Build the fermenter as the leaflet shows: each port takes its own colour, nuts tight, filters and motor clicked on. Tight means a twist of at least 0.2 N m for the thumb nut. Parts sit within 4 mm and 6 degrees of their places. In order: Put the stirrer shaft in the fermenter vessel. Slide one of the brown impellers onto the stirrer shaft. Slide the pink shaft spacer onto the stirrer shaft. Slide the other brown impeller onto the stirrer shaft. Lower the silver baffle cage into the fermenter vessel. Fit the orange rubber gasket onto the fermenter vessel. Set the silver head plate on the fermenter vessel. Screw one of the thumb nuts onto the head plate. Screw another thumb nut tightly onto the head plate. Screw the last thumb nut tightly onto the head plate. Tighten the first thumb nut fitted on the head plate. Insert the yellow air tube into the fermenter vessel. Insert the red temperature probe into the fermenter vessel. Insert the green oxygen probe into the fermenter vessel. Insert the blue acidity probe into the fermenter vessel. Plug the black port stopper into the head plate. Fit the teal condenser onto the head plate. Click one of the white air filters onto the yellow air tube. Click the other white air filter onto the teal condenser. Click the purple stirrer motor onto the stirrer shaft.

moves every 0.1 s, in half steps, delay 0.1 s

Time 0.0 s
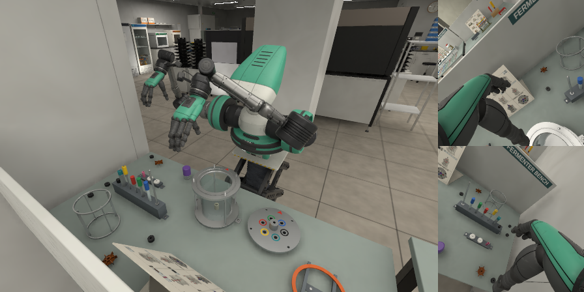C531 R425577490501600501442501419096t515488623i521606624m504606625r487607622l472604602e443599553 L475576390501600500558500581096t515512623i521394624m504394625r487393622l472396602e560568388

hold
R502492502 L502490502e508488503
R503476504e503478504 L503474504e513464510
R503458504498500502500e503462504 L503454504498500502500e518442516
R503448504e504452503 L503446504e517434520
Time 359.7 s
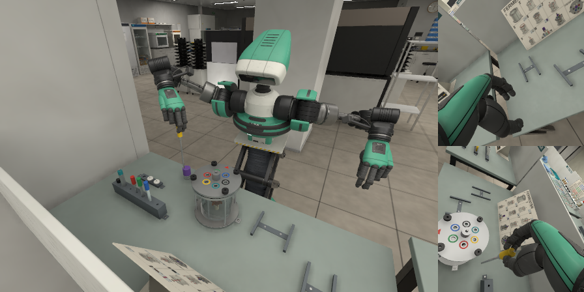C531 R469575408500600501547501412010t515535624i524558625m507561625r490543556l478542551e441550509 L621611381500600500545500589046t515484624i524423625m506423625r490460566l478461560e676594466

R577492464i498495498m499491496e525474461
R564500472t500511496i499496498m500492496e520482470
R549510478m500492497e513490478
R534518486e508496485
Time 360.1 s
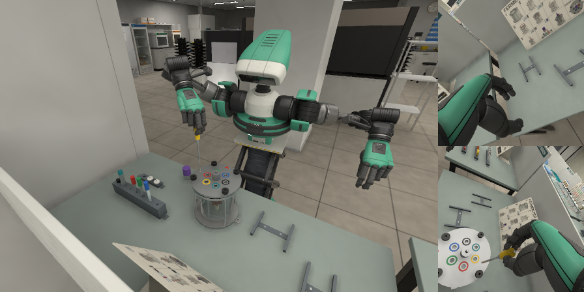C531 R484575401500600501547501412010t514534624i524558624m506560625r490543556l478542551e446544500 L621611381500600500545500589046t515484624i524423625m506423625r490460566l478461560e676594466

R521520491
R513522496
R504520499t501511497
R500518500
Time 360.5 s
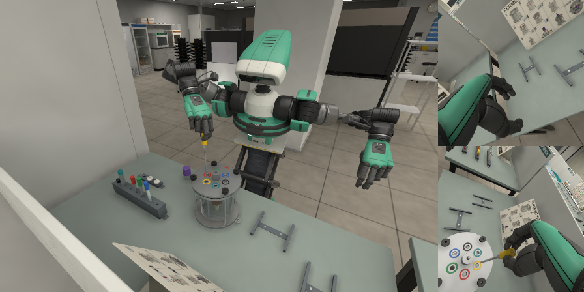C531 R489579399500600501547501412010t514535624i524558624m506560625r490543556l478542551e447544497 L621611381500600500545500589046t515484624i524423625m506423625r490460566l478461560e676594466

R500512502498500500500
hold
R500500500
hold
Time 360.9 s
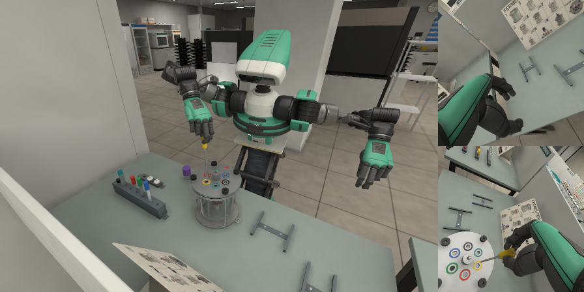C531 R489581400500600500547500412010t515534624i524558624m506560625r490543556l478542551e446545498 L621611381500600500545500589046t515484624i524423625m506423625r490460566l478461560e676594466

hold
R495512507
R492526513
R492530511
R495526505
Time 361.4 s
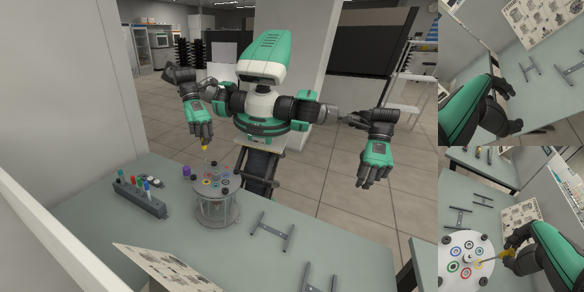C531 R488584401500600500547500412010t515534624i524558624m506560625r490543556l478542551e445546499 L621611381500600500545500589046t515484624i524423625m506423625r490460566l478461560e676594466

R500522502
R502520502e499498504
Re502496502
R500502500
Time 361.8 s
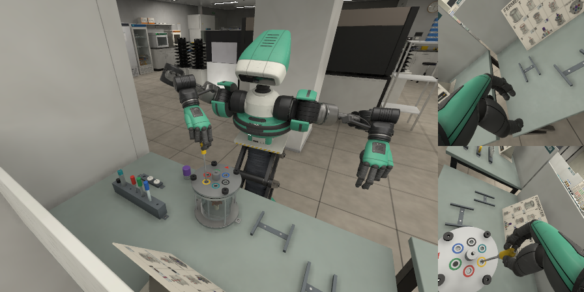C531 R487589402500600500547500412010t515534624i524558624m506560625r490543556l478542551e444547500 L621611381500600500545500589046t515484624i524423625m506423625r490460566l478461560e676594466

hold
hold
R502518500
R502538500502500502500
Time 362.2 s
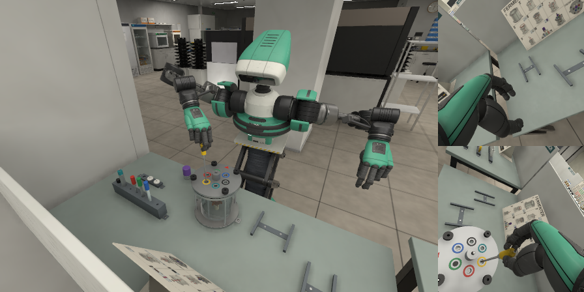C531 R487590401500600500547500412010t515534624i524558624m506560625r490543556l478542551e444547500 L621611381500600500545500589046t515484624i524423625m506423625r490460566l478461560e676594466

R502556500
R504564499500500502500
R506568499499500504500e497508494
R506568499e499506492
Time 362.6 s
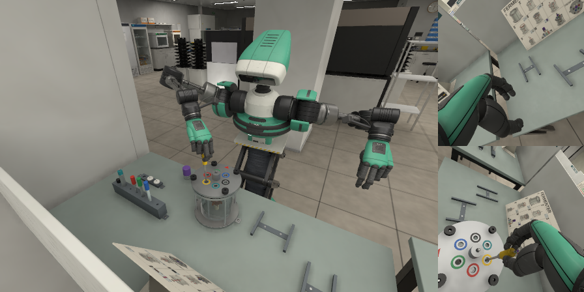C531 R488602401498600501547501412010t515534624i524558624m506560625r490543556l478542551e443550499 L621611381500600500545500589046t515484624i524423625m506423625r490460566l478461560e676594466

R506566501500500502500t500512496m500491496e499508490
R504566501500500502500t500511496i499497499m500492496
R502552498500500502500
R502542500500500502500
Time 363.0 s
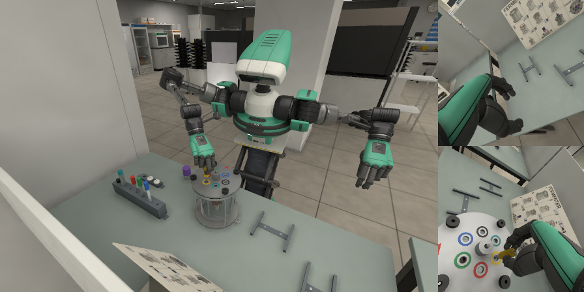C531 R489616401496600501547502412010t515534624i524558624m506560625r490543556l478542551e442552497 L621611381500600500545500589046t515484624i524423625m506423625r490460566l478461560e676594466

R500534502
R500526500
R500516500
hold
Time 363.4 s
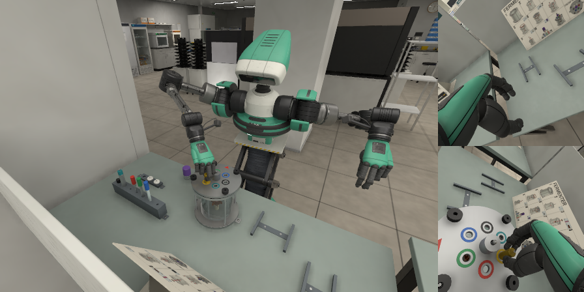C531 R489623401496600501547503412010t515534624i524558624m506560624r490543556l478542551e442554495 L621611381500600500545500589046t515484624i524423625m506423625r490460566l478461560e676594466

Rt501514496i499496499
Rt501516495m499491496
Rt501513496m500493497
Rt500504499i500499500m500498499
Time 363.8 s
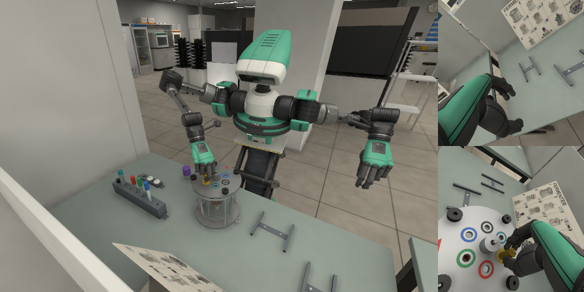C531 R489623401496600500547502412009t515534624i523557624m506560624r490543556l478542551e442554495 L621611381500600500545500589046t515484624i524423625m506423625r490460566l478461560e676594466

Rt500499500i500501500m500501500
Rt500498500i500502500m500501500
Rt500498500i500502500m500502500
Rt500498500i500503500m500502500
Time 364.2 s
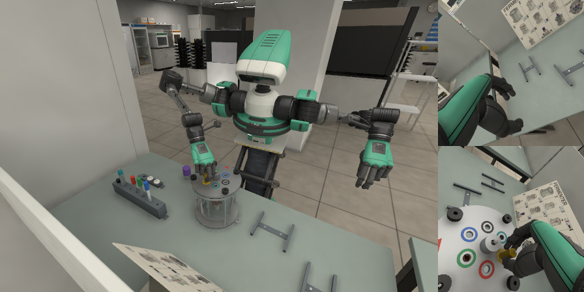C531 R489623401496600501547503412014t515531624i523559624m506561624r490543556l478542551e442554495 L621611381500600500545500589046t515484624i524423625m506423625r490460566l478461560e676594466

Rt500495500i500506500m500506500r500499501l500499501
Rt500492500i500509500m500508500r500499502
Ri500509501m500507501r500500505l500499504
Rr500499504l501499504
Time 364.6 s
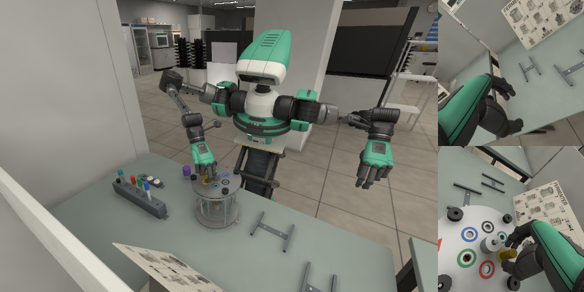C531 R489623401496600501547503412027t514525624i523567624m506568624r490542557l478541551e442554495 L621611381500600500545500589046t515484624i524423625m506423625r490460566l478461560e676594466

Rm500502501r500499506l501499506
Ri500501500m500501500
R500496500r500499505l501499504
R500478500r500500502l500500502
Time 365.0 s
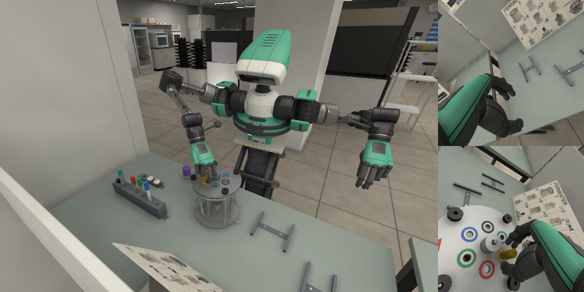C531 R489623401496600501547503412033t514523624i523571625m506571625r490541564l478539558e442554495 L621611381500600500545500589046t515484624i524423625m506423625r490460566l478461560e676594466

R498460500r500500502e505484507
R494456501500506500500
R485462504500510500500l501500500
R467466508498518498500
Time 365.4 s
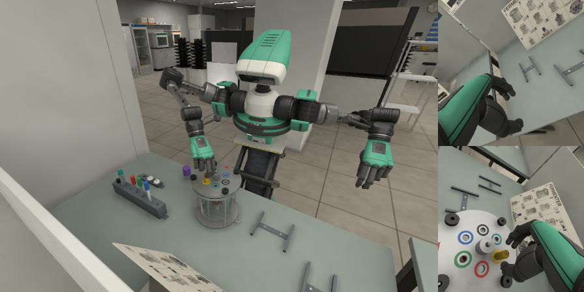C531 R488616402496600501545503411033t514523624i524571625m506571625r490541566l478539559e443552497 L621611381500600500545500589046t515484624i524423625m506423625r490460566l478461560e676594466

R442468511498524498500
R417472517498530498500
R400478521500532498500
R390486522500532500500
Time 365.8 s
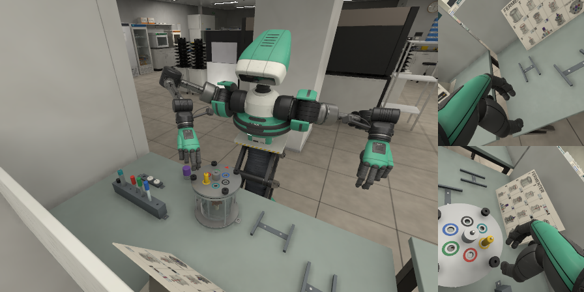C531 R474610404498600500527501404033t514523624i524571625m506571625r490541566l479539559e440552505 L621611381500600500545500589046t515484624i524423625m506423625r490460566l478461560e676594466

R386496523500532500500
R386506523500530498500e480542544
R388514524500528500500e483544540
R388522524500526500500
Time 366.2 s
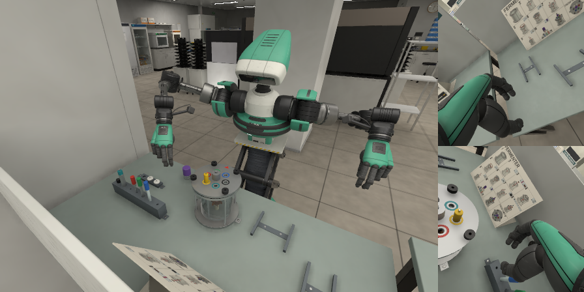C531 R451610409499600500505500400033t514523624i524571625m506571625r490541566l479539559e436558515 L621611381500600500545500589046t515484624i524423625m506423625r490460566l478461560e676594466

R388526524500524500500
R390530522500522500500
R392534522500522500500
R398538521500520500500
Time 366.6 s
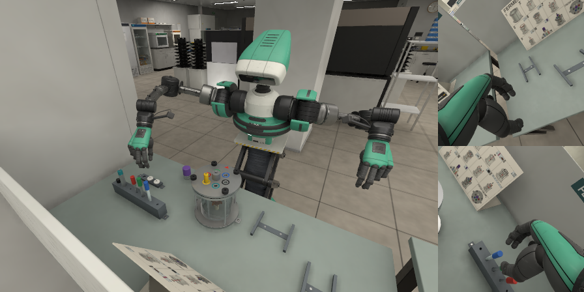C531 R427616414500600501488501401033t514523624i524571625m506571625r490541566l479539559e434566521 L621611381500600500545500589046t515484624i524423625m506423625r490460566l478461560e676594466

R407540520500520500500
R425536514500516500500
R446532511498514500500
R471530506498510502500
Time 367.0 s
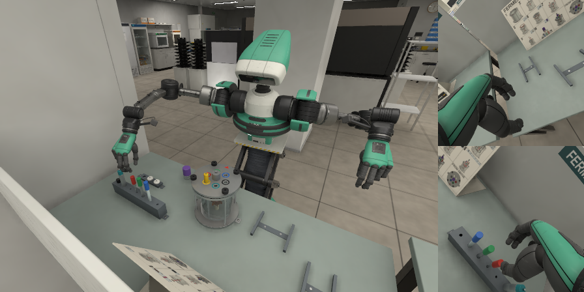C531 R409624417501600501475501403033t514523624i523571625m506571625r490541566l479539559e433570523 L621611381500600500545500589046t515484624i524423625m506423625r490460566l478461560e676594466

R487528504500506502500
R498516500
hold
hold
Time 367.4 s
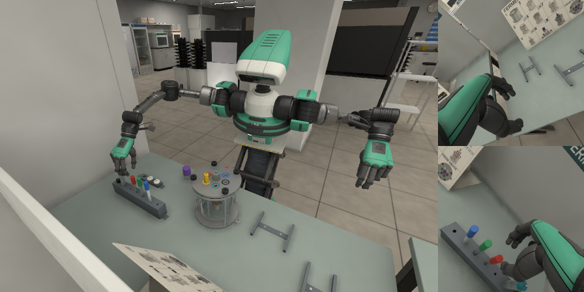C531 R406628418500600500471500404033t514523624i524571625m506571625r490541566l479539559e433572523 L621611381500600500545500589046t515484624i524423625m506423625r490460566l478461560e676594466

hold
hold
hold
R500498500
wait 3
R501514504
R501528508
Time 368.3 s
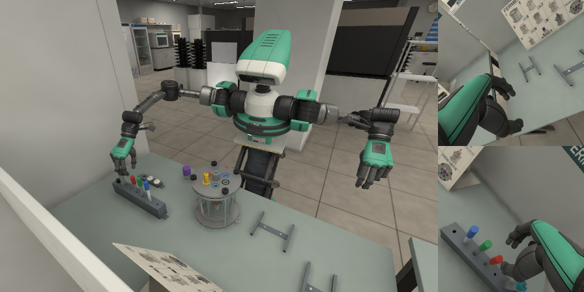C531 R406628418500600500471500404033t514523624i524571625m506571625r490541566l479539559e433572523 L621611381500600500545500589046t515484624i524423625m506423625r490460566l478461560e676594466

R501540510
R501542508
R501540504
R500532500
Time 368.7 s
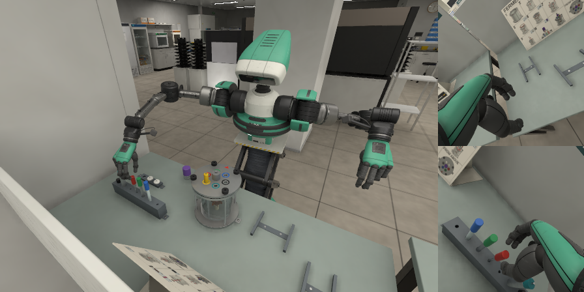C531 R406636419500600500471500404033t514523624i524571625m506571625r490541566l479539559e433574524 L621611381500600500545500589046t515484624i524423625m506423625r490460566l478461560e676594466

R500518500
R500506500
hold
hold
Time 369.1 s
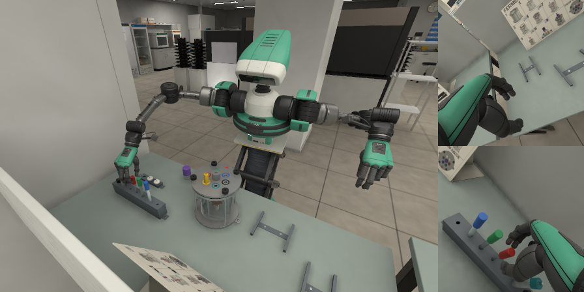C531 R406640419500600500471500404033t514523624i524571625m506571625r490541566l479539559e432575523 L621611381500600500545500589046t515484624i524423625m506423625r490460566l478461560e676594466

Rt501501500i500498500m500497500
Rt501507500i500493500m500492500
Rt500511500i500489500m500488500
Rt500510500i500489500m500488500
Rt500509500i500495500m500495500
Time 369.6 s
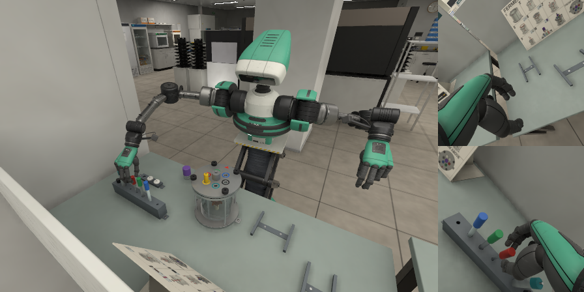C531 R407640419500600500471500404021t515528624i524565625m506564625r490541566l479539559e432575523 L621611381500600500545500589046t515484624i524423625m506423625r490460566l478461560e676594466

Rt500497500i500496500m500499500
Rt501505498i499498499m500496498r500500499
Rt501513495i499494497m499491496r500500497l500500497
Ri499496498m499493497
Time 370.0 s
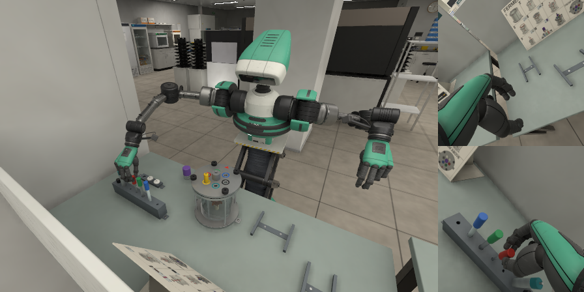C531 R407640419500600500471500404013t515531624i524558625m506559626r490541566l479539559e432575523 L621611381500600500545500589046t515484624i524423625m506423625r490460566l478461560e676594466

Rt501514496i499495498m500493497r500500497l501500497
Rt501513496m500493497r500500497l501501498
Rl501501498
Rr500500497l500500498
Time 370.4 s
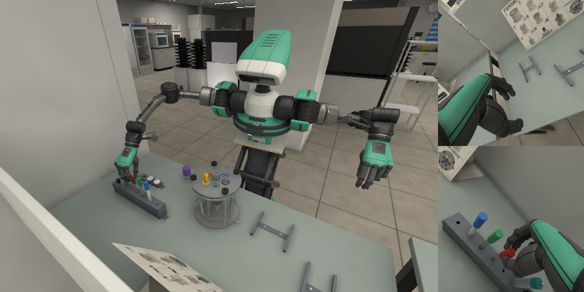C531 R406640419500600500471500404010t516533624i523558625m506558625r490540562l479539556e432575523 L621611381500600500545500589046t515484624i524423625m506423625r490460566l478461560e676594466

R500498500l500500498
R500492500r500501497l500500498
R500482500
R500470500t500512497r500501498l500501498
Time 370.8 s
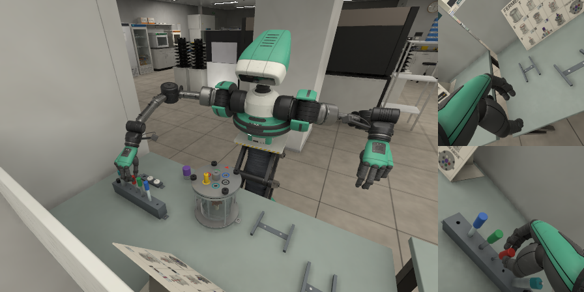C531 R406640419500600500471500404010t516533624i523558625m506558625r490541559l479540553e432575523 L621611381500600500545500589046t515484624i524423625m506423625r490460566l478461560e676594466

R502460500
R502450502t500512496r500501498
R504444503500502500500
R512442504500506500500
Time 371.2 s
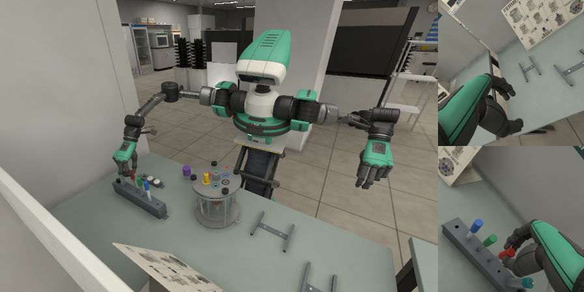C531 R407632420500600500471500404010t515533624i523558625m506558625r490542557l478541551e433574525 L621611381500600500545500589046t515484624i524423625m506423625r490460566l478461560e676594466

R520444505500508500500
R531442506500512500500
R543444510502516498500t500514495i499494498m500491496r499501499l500501500
R559440508500520498500t499513496m500492497
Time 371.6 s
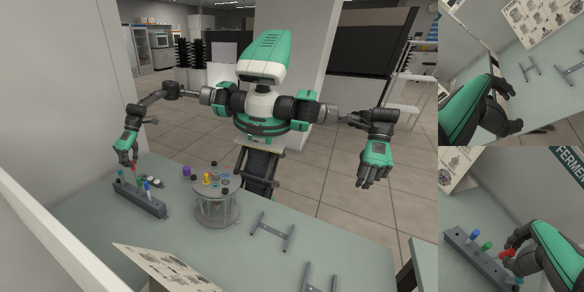C531 R411620420500600500465500406010t515533624i523558625m506558625r490542556l478541551e433572527 L621611381500600500545500589046t515484624i524423625m506423625r490460566l478461560e676594466

R574434506500522500500t500515495m499491496
R586430503500524500500t500517494i499493498m499490495
R597430499502524498500t501518494i499492498m499489495
R604432493502526498500t500519494e508448467
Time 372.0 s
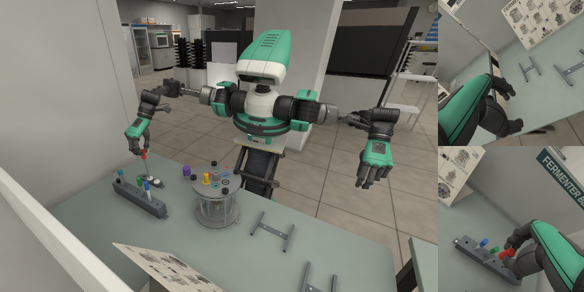C531 R425606422500600499451499413010t515534623i523558625m506558625r489543556l478542551e434569528 L621611381500600500545500589046t515484624i524423625m506423625r490460566l478461560e676594466

R608434488502526500500e514436453
R613438483500526500500e520432442
R614448479502528498500e527430431
R614452475502528498500e536428422
